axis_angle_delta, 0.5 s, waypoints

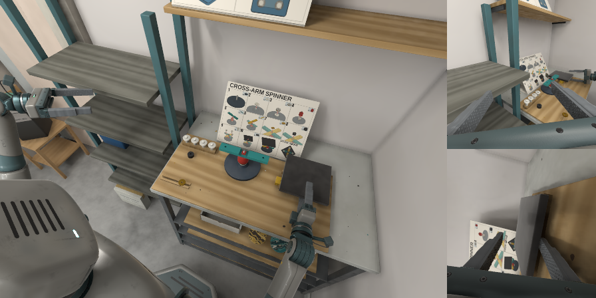R 653 -333 68, 97 14 -19, -19 -2 -98, 80. L 450 498 343, 74 -64 -20, -63 -76 13, 128. Camera 119 -234 851, 56 29 -77, 48 -88 2

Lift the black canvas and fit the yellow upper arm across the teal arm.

right position: 0.4 0.0 -0.1; gripper: 4.0
left position: 0.0 0.0 0.0; rotation: 0.62 -0.77 -0.13 0.1
